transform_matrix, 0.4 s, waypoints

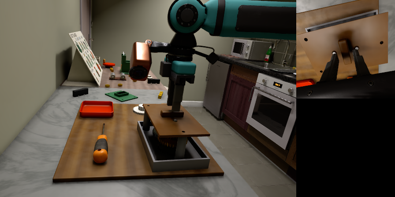R 707 -27 144, 0 0 -100, -25 97 0, 32. Camera 775 509 334, 0 -95 -32, -100 -4 9
matrix: -0.969 -0.245 -0.004 0.707 -0.245 0.969 0.003 -0.027 0.003 0.004 -1.000 0.144; gripper: 0.032

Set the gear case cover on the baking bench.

matrix: -0.970 -0.245 -0.004 0.707 -0.245 0.970 0.003 -0.027 0.003 0.004 -1.000 0.126
